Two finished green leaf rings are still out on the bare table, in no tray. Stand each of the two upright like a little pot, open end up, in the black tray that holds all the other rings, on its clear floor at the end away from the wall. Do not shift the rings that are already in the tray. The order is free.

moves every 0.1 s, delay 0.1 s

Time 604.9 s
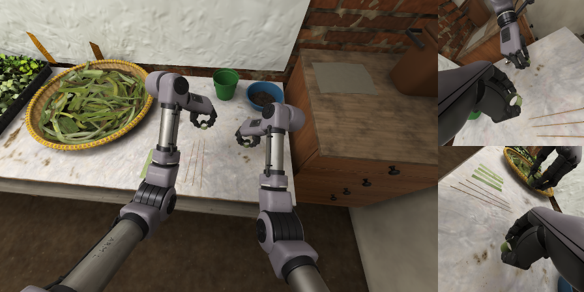C561 R530656341500600500408500539024t515526624i522564625m505566625r488541561l473539555e538623257 L486639350500600500403500476023t515473624i522435625m505435625r488459559l473462554e458625276 E511560

R537467494500509500500
R543472493499509500500r500501499
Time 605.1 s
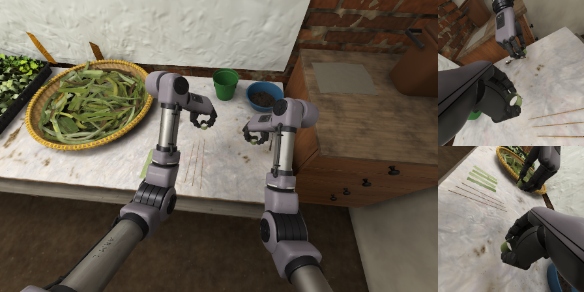C561 R537648340500600501411500545024t515526624i522564625m505566625r488541560l473539554e540624257 L486639350500600500403500476023t515473624i522435625m505435625r488459559l473462554e458625276 E511560

R544478493499509500500
R540484494500508500500
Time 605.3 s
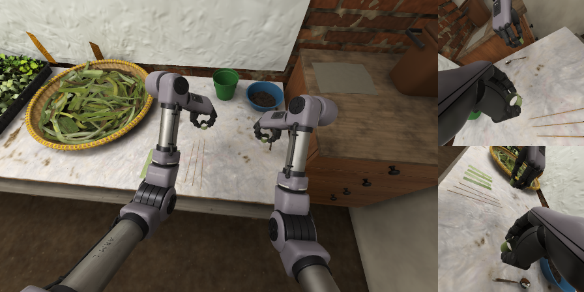C561 R546642338500600500414500551023t515526624i522564625m505565625r488542560l473539554e546624258 L486639350500600500403500476023t515473624i522435625m505435625r488459559l473462554e458625276 E511560

R533490494500506500500
R526494495499505500500
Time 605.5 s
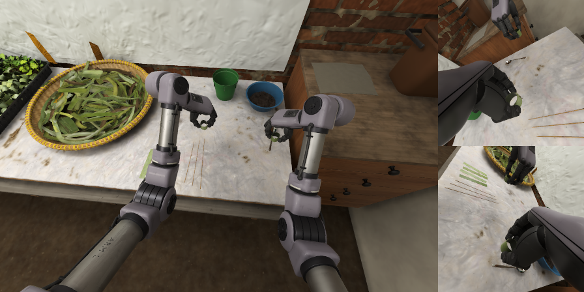C561 R554639337500600501417500556023t515526624i522564625m505565625r488542559l473539554e552625257 L486639350500600500403500476023t515473624i522435625m505435625r488459559l473462554e458625276 E511560

R518497497
hold
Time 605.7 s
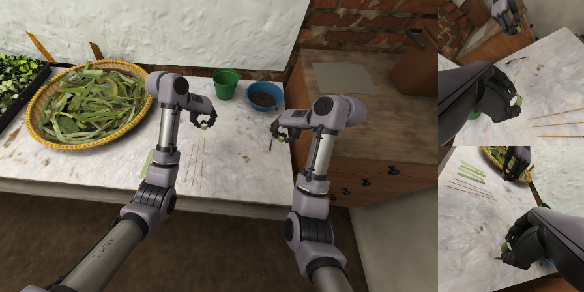C561 R559638336500600500419500559023t515526624i522564625m505565625r488542559l473539554e556625257 L486639350500600500403500476023t515473624i522435625m505435625r488459559l473462554e458625276 E511560

R501500500
hold
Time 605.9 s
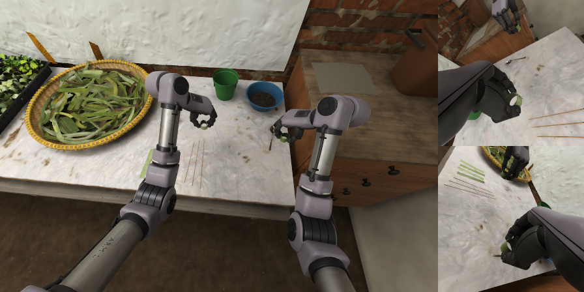C561 R560638336500600500419500559023t515526624i522564625m505565625r488542559l473539554e558625257 L486639350500600500403500476023t515473624i522435625m505435625r488459559l473462554e458625276 E511560

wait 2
B500501500
B500503500
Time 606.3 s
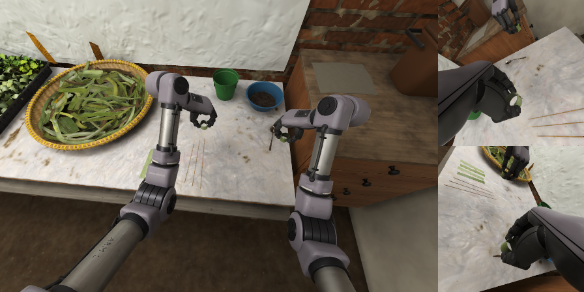C561 R560638336500600500419500559023t515526624i522564625m505565625r488542559l473539554e558625257 L486639350500600500403500476023t515473624i522435625m505435625r488459559l473462554e458625276 E511560

B499506500
B499510501
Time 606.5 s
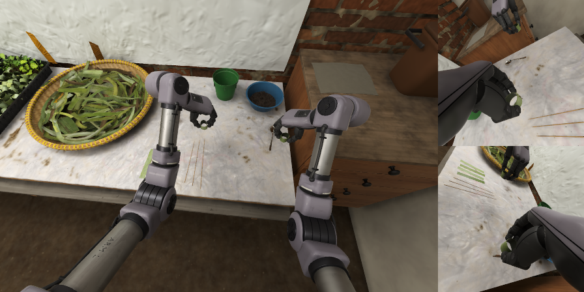C561 R560638336500600500419500559023t515526624i522564625m505565625r488542559l473539554e558625257 L486639350500600500403500476023t515473624i522435625m505435625r488459559l473462554e458625276 E511560

B498515501
B498520501
